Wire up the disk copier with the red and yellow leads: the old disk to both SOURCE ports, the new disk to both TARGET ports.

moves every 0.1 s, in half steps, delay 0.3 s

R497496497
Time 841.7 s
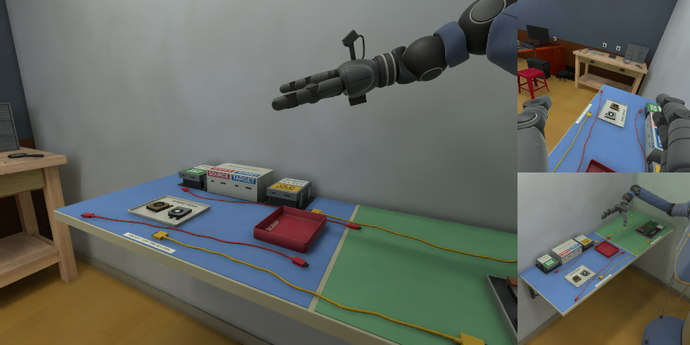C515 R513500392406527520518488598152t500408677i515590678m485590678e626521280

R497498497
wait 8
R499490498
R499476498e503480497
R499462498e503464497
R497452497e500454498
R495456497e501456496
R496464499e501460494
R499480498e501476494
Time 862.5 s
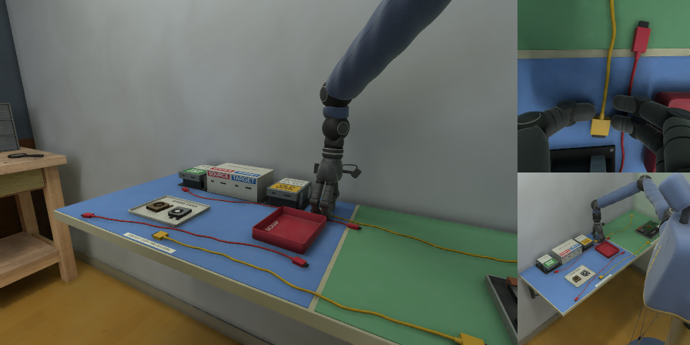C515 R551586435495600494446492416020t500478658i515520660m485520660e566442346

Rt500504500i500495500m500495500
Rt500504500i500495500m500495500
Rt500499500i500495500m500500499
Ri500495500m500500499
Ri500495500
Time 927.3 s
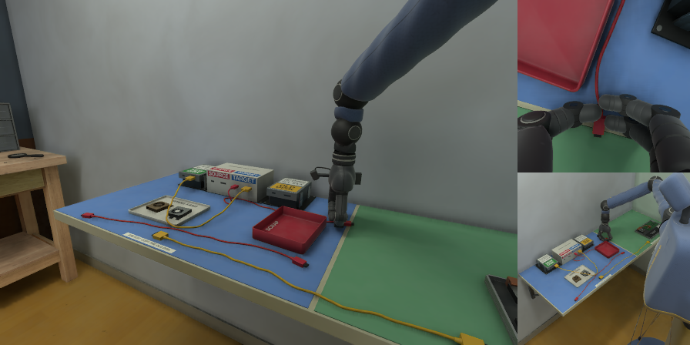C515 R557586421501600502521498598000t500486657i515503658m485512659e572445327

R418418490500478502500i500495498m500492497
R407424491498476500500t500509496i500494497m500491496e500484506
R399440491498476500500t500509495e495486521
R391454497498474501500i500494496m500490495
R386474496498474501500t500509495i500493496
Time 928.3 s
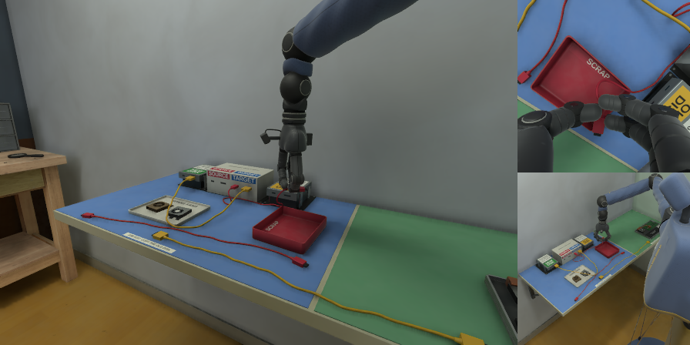C515 R518560418500600502486498599000t500486658i515502659m485512660e572440330

R384506504500476502500t500505498i500498499m500494498
R385506508500476502500
R386506519500476502500
R387504531500476500500i500497498m500494497
R390504542498474500500
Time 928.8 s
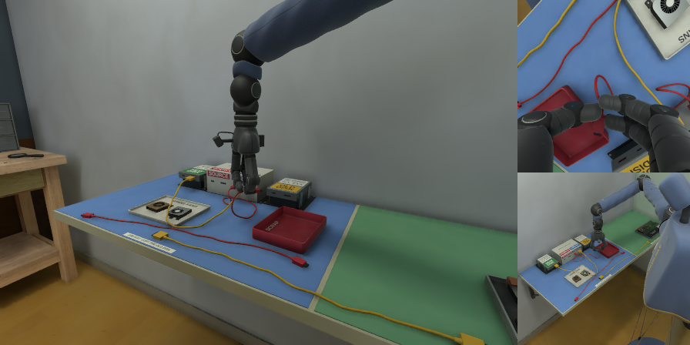C515 R487562418500600500465500594000t500486659i515502660m485512661e563442351

R397502550498476500500
R398502553500476502500
R398500555501476502500
R398500553500476500500m500493497
R399500555500476500500m500494497
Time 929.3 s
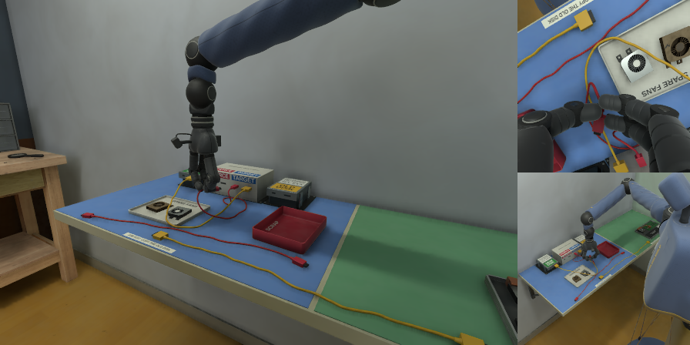C515 R459564427500600499445501584000t500486659i515502660m485512661e547445377

R402502562500476500500
R410504570500476500500
R425506584502474500500
R443508595502474500500t500506497i500496498m500493497
R462510602500474500500t500507496i500496497m500492496
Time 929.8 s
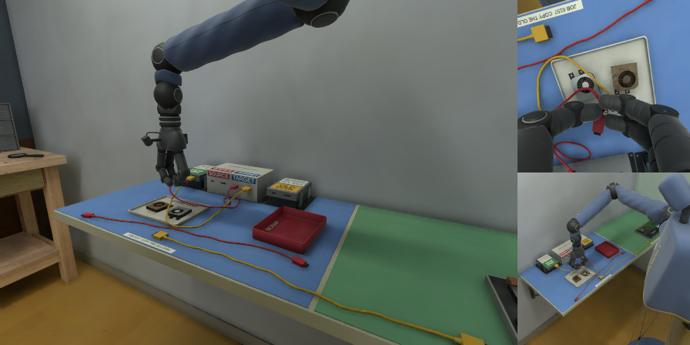C515 R433566442500600498428502570000t500486659i515502660m485512661e525448399

R475514605500476498500t500508496i500495497
R487518600502478499500t500509495i500494496m500491495
R492520587502482499500t500510494m500490494e421428544
R503522563502488500500i500493496m500489494e440428534
R509514548504492499500
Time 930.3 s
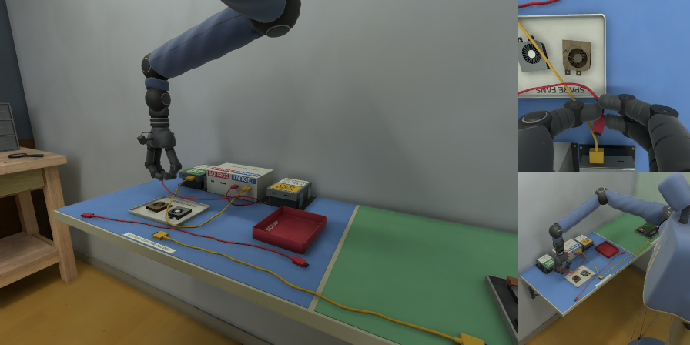C515 R419569467501600497414502551000t500486659i515502660m485512661e503449414

R509512521
R503504505502498500500
Rt500508496i500495497m500492496
Rt500505497i500497498m500494497
R499496498500500498500
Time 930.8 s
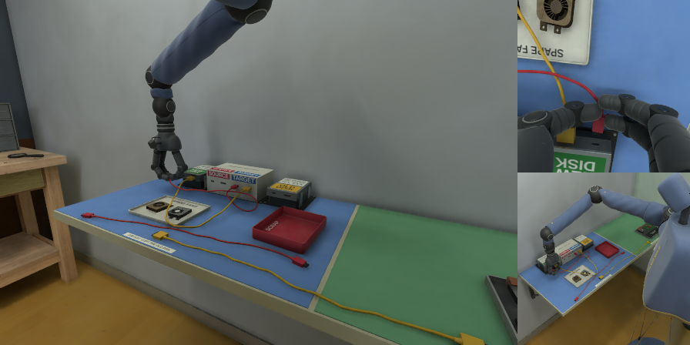C515 R418575483502600497409502542000t500486659i515502660m485511661e491441420

R500494500500498494500
R500492502500498492500
R499492504499496489500
R503492505499496487500
R503494505499498489500t500506497m500493497
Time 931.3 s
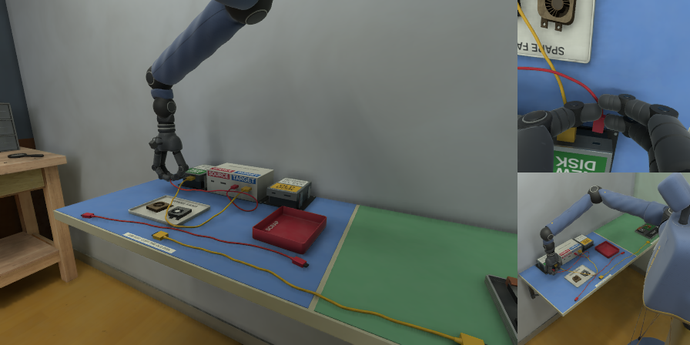C515 R419575483503600497409504541000t500486659i515502660m485512661e490441420

R503496505t500505497
R500498502
R500498500500498498500
hold
hold
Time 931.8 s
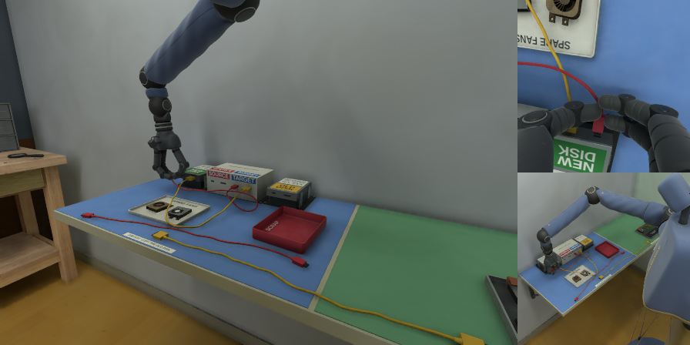C515 R420574485511599497408511539000t500486659i515502660m485511662e484439423

hold
R498498501500502500500
R499498504500504500500
R500498502
R500498500
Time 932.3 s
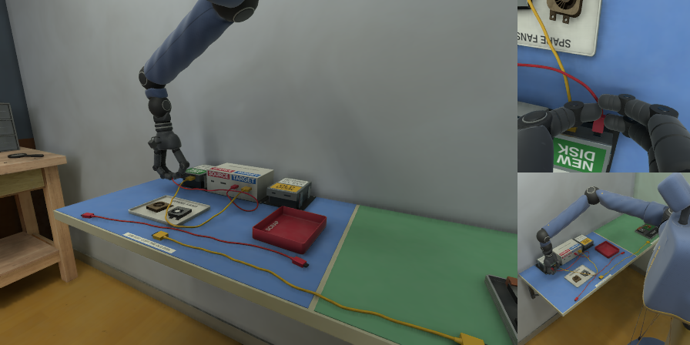C515 R420574485511599497408512538000t500486659i515502660m485511662e483439423

hold
R500500500
hold
R500498502
hold
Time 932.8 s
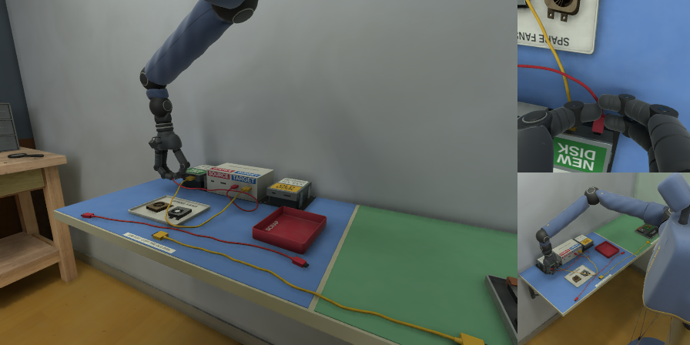C515 R420575486511599496409512539000t500486659i515502660m485511662e483440423

hold
Rt500507496m500493496
Rt500506497
Rt500507496i500496497m500492496
R500498500t500508495i500495497m500491495
R501498502t500509495
R503498505t500510494i500494496m500490494
R502496507t500511494i500493496m500489494
R504496507
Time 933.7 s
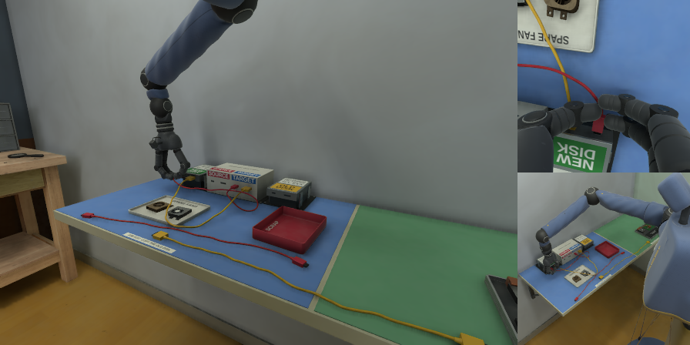C515 R421575486511599496409512539000t500486659i515502660m485511662e482440423

R504498507
R506498510
R506498510
hold
hold
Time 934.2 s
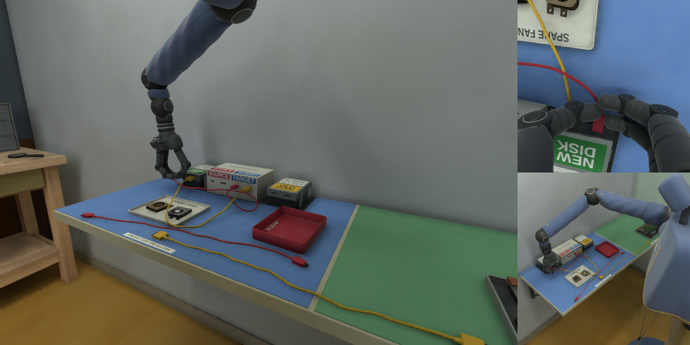C515 R421575487511599496409512539000t500486659i515502660m485511662e482440423

R500498502t500509494i500496496m500491495
R498498500t500502497i500506498m500499496
R499498498t500493500i500515499m500507498
Rt500491500i500519501m500510499
R497494497t500490501i500515502m500510501
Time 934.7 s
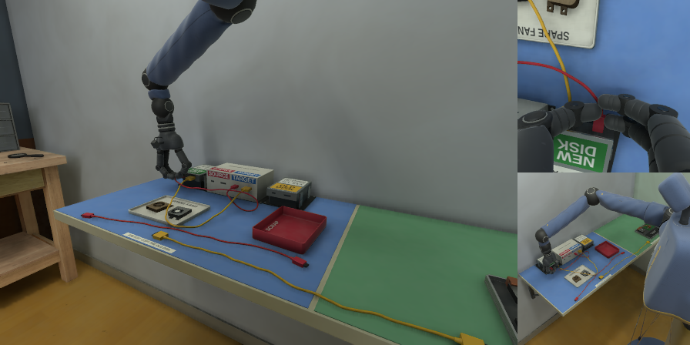C515 R421575488511599497409512539000t500486659i515501660m485511662e482440423

Rt500492500
Rt500498500m500502500
R497496497
R497496497t500502500
hold
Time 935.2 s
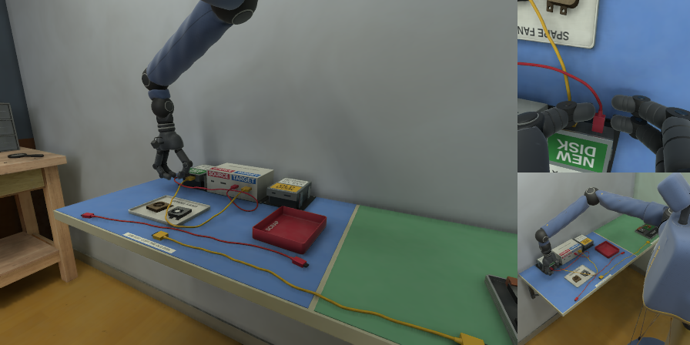C515 R421575488511599496409512539023t500476659i515520660m485522660e482440423

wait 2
R495476486500494500500t500495500i500505500m500504500
R495456472500486500500
R498454450502476500500t500496500e534460486
R506468429500468502500m500502500
R512484420499464504500
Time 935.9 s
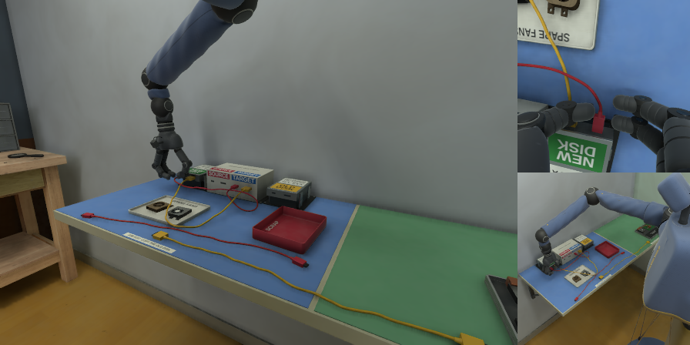C515 R421574487511599496408512538024t500476659i515522660m485523660e483439423

R519498418499464504500
R519504416498462501500
R519506418498462501500e552494472
R516504420497464503500e553492470
R517502418497464503500e551494470
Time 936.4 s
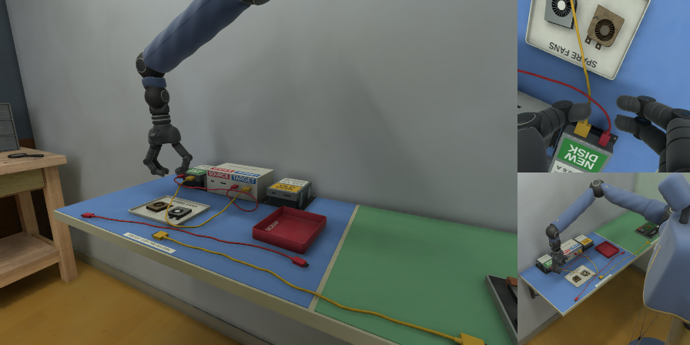C515 R423567470509600501401509511032t500472659i515526660m485526660e497431417

R519502418497464503500e553498468
R519504416497462503500e552502468
R519504418498464501500e545502470
R517506418498464501500e543504470
R516504420497464503500e546502466
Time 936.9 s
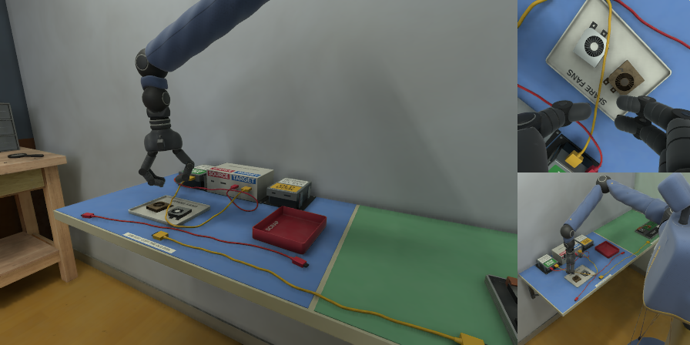C515 R429568449506600502403507477032t500472659i515526660m485526660e510429409

R519502418497462503500
R519504418498462501500
R519504418496464501500
R517504418496464501500e541504467
R519504418496464501500e540512465
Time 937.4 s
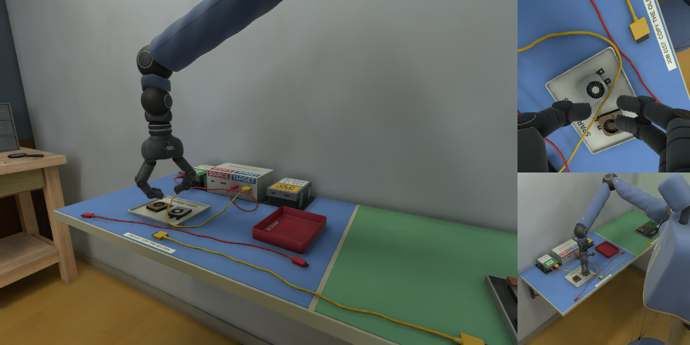C515 R434570428503600503416504446032t500472659i515526660m485526660e522429401

R517506418496462501500e548534458
R516510421496464501500e551544455
R515512432496468501500
R510520445498472501500
R505528464498478501500
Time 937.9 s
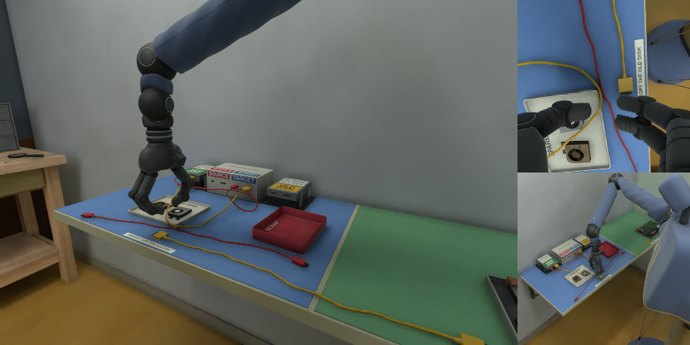C515 R440571406501600501439501421032t500472659i515526660m485526660e533433393

R502528482498484500500
R500520492
hold
hold
hold
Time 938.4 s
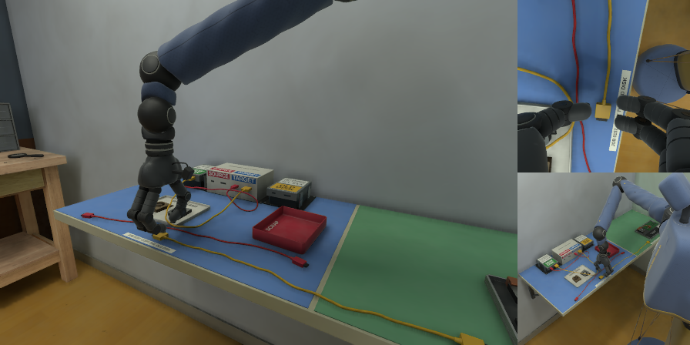C515 R443577394499600499459499409032t500472659i515526660m485526660e538440388

R501508496
R501522496500498500500
R501528496
R499524498
R497518497
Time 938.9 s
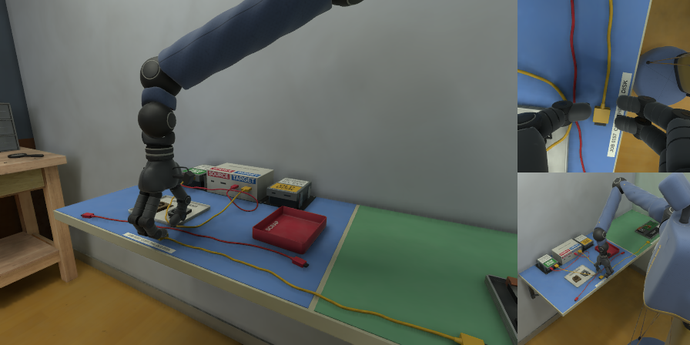C515 R443580394500600498460498408032t500472659i515526660m485526660e538441388

R497512497
Re505502497
R498500500
hold
hold
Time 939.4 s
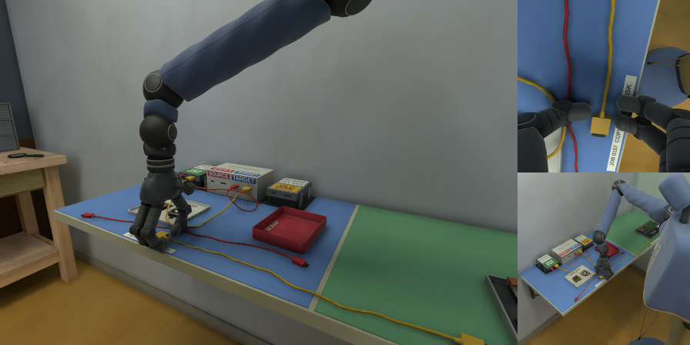C515 R443585394500600498460498408032t500472658i515526660m485526660e537445388

Rt500505500i500496500m500496500
Rt500506500i500495500m500495500
Re515516483
Ri500495500m500496500e514520485
Rt500502500i500495500m500496500
Rm500496500
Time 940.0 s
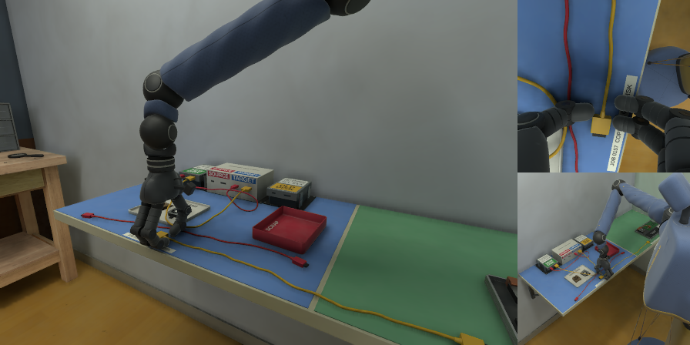C515 R443585394500600498460498408024t500477658i515523660m485523660e537445389

Rt500498500i500496500m500501500
Ri500496500
Ri500496501
Ri500496501
Rt500499501i500496501m500501501
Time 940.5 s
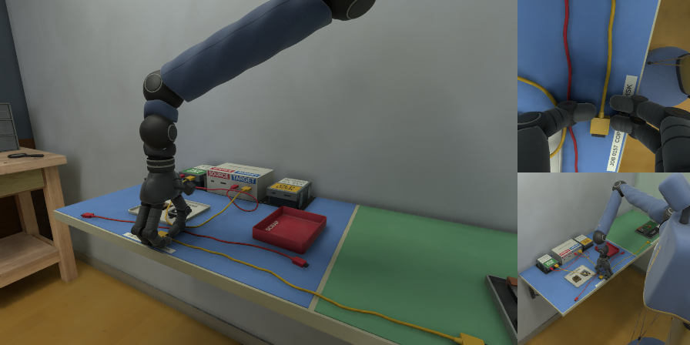C515 R443585394500600498461498408018t500478658i515517660m485520659e538447388

Ri500495500
Ri500495500
Rt500501500i500499500
Rt500505499i500499499m500497499
Rt500509497i500496497m500494498
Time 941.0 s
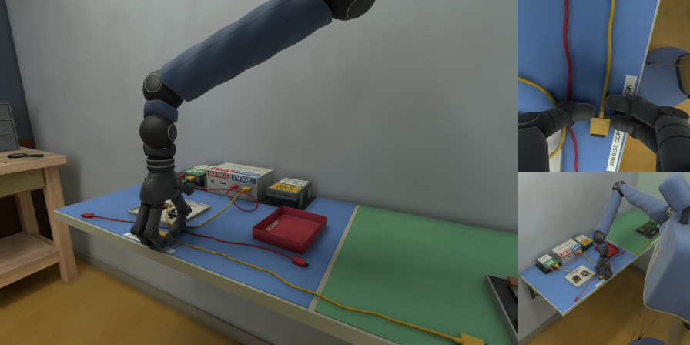C515 R443585394500600498460498408017t500477658i515510660m485521660e538447388

Rt500511496i500494497m500492497
R499498498t500507497m500494498
Rt500502500i500498500m500497500e514512487
Ri500499501
hold
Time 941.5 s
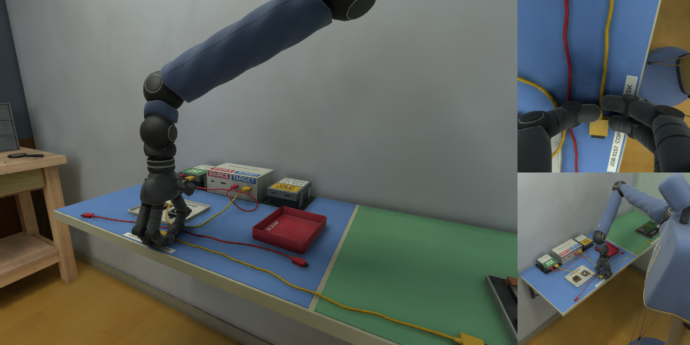C515 R443586394499600498460498408005t500484656i515506658m485517658e538447387

R499498498500500500500t500502500i500498500m500496499
hold
Rt500503499
Rt500503499i500498499m500496499
R498496500500502500500
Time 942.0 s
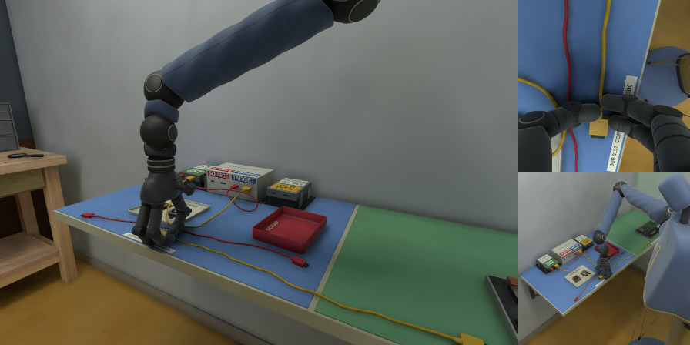C515 R443585394499600498460498408004t500484657i515505659m485517659e539449386

R498480501500508500500
R496462507500514500500
R497452522500524500500t500504499i500497499m500496499
R495450538500532498500
R496458548499536498500m500496499
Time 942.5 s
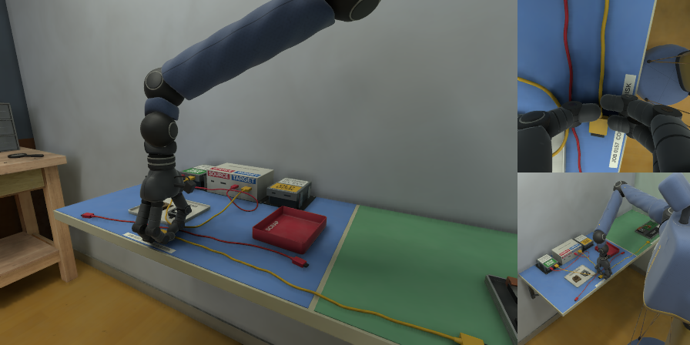C515 R443583394499600498457498410004t500484658i515505659m485516660e539448386

R495466554499538498500t500506497i500496498m500494498
R496474555500538498500t500507497i500495498
R496476555500538498500t500508496i500494497m500492497
R498478557500538500500t500509495m500491496e492484508
R498478557500538500500t500509495i500493496
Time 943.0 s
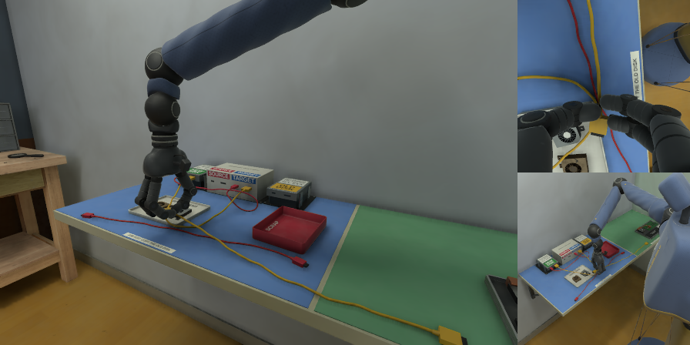C515 R443573406500600498432498427003t500485658i515504659m485516660e538442387

R498478557500538498500t500510494m500490496
R500480556500538498500
R504480557500538500500
R509484554500538500500
R513486553500538500500
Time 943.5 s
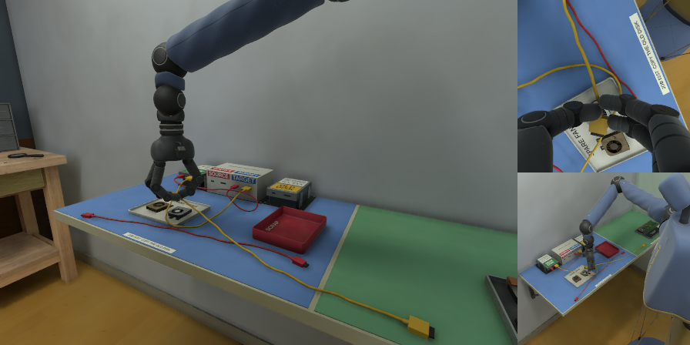C515 R442568421500600497411499455001t500485659i515502659m485516660e535438391

R517488554500538498500e495494505
R522492551499538498500e499492504
R526494552500538500500
R531500549500538500500
R533504548500538500500
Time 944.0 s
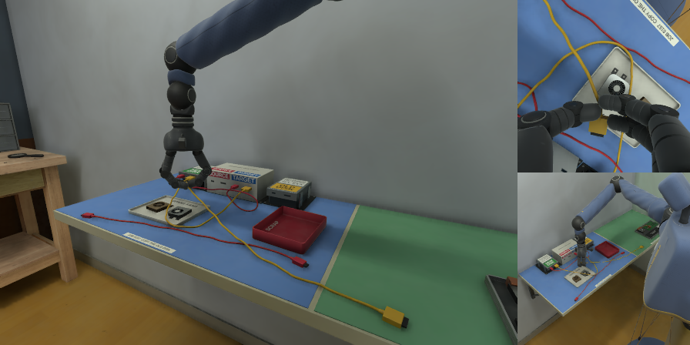C515 R446565437500600496401499488001t500485659i515502659m485516660e534437392

R531508547500538500500
R529514547500536498500
R526520544500534498500
R523526541500530500500e492516508
R518526534500524500500
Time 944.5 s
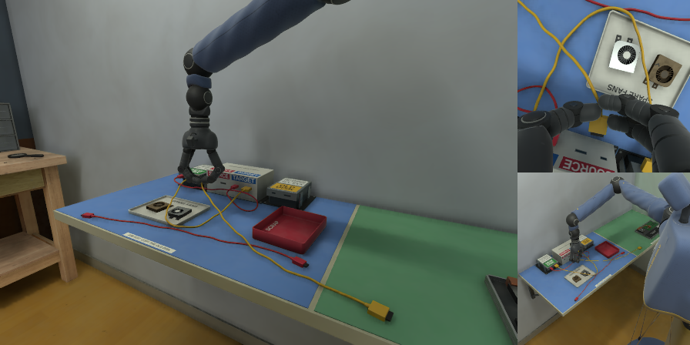C515 R454567450498600495403499523001t500485659i515502659m485516660e534438392

R514522526500516500500
R507512512502508500500
R501504502
hold
R499494498500500498500
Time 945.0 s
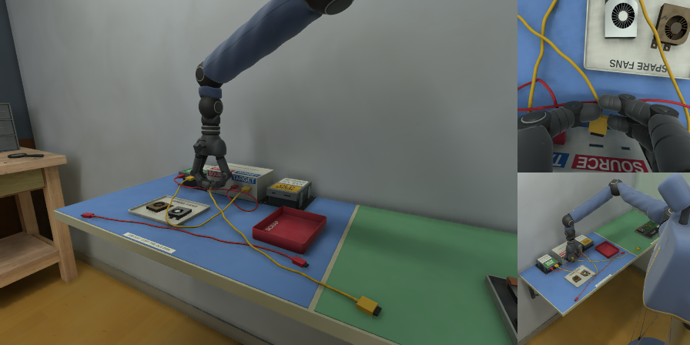C515 R460574460497600494410500544001t500485659i515502659m485516660e532442394

R499496498
hold
hold
R498496501500498494500
R499494504499498487500
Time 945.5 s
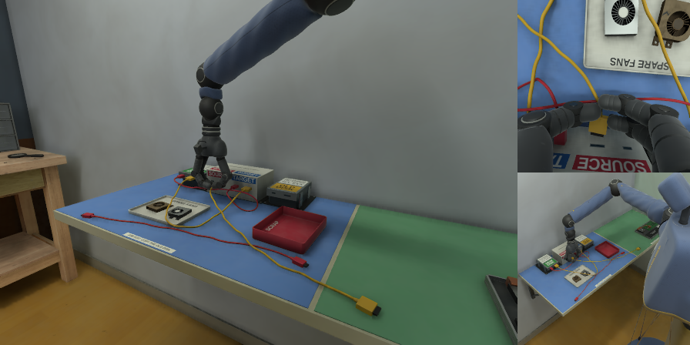C515 R460574460498600495410500544001t500485659i515502659m485516660e532443394

R498492508498496485500
R498492508498496485500
R500496506498496485500
R503498505499498489500
hold
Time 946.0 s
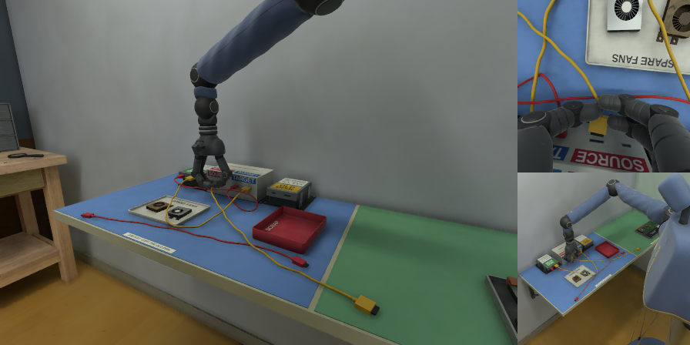C515 R460574461505600494410507542001t500485659i515502659m485516660e527442398

R500496500500500498500
hold
R497496497
hold
hold
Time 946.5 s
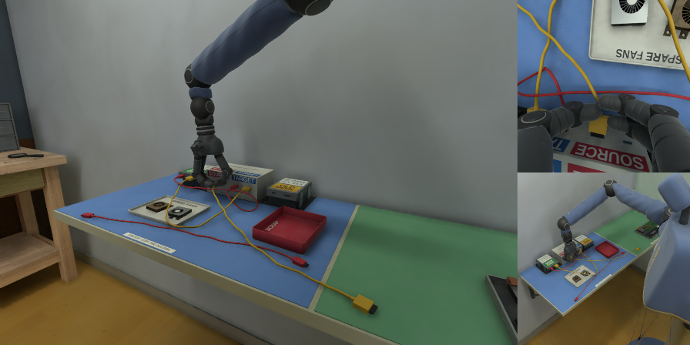C515 R461574462512599493410513541001t500485659i515502659m485516660e523441401

hold
R500498500500498500500
R500500502
R500502502
R500500502502500499500
R502498500
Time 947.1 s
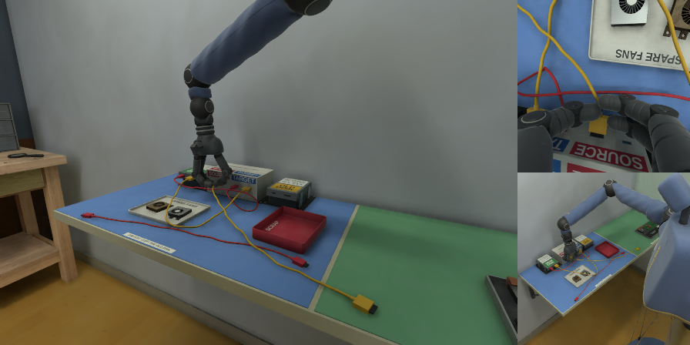C515 R461574462512599494410513541001t500485659i515502659m485516660e522441402

R500498500
R500498500
hold
R498496500500500500500t500509495i500495497m500492497
Rt500510494i500494496m500491496
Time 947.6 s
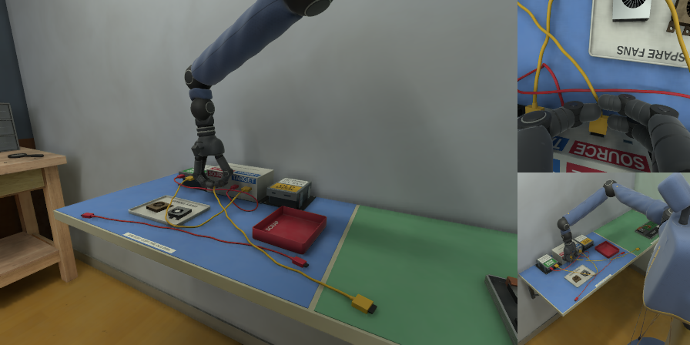C515 R462575463512599494409513540001t500485659i515502659m485516661e522441402

hold
R498496500496500493500m500490496
R498496501491500485500
R497496503493500486500e445468540
R499496504
